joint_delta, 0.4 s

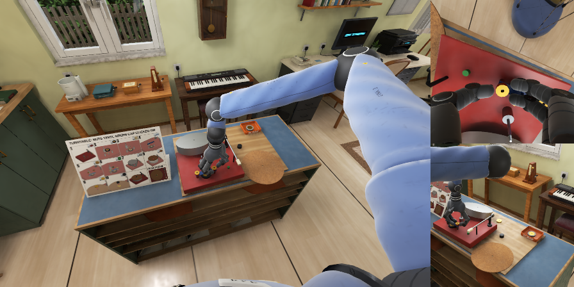R joints 92 28 -113 111 -66 -7 52, 662 -69 953, 1 4 -100, -48 88 3, 28, tips 0 -26 159, 15 24 160, -15 24 161. Torso joints 869. Base. Head -7 46. Camera 138 -15 1685, 69 -8 -72, -12 -99 0

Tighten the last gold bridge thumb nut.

R518492473500522511064501t500500500i500500500m500501500 T501 B500500500
